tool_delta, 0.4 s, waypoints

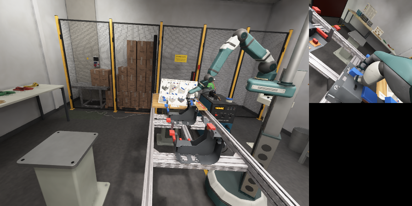R 332 343 1032, -2 100 -3, -100 -2 2, 8, tips 14 35 124, 20 58 125, 4 59 125. Base. Camera 517, 2 34 94, 100 -5 0

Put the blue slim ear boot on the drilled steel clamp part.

R500499511500500500492t502518494i500489496m500494497 B500500500
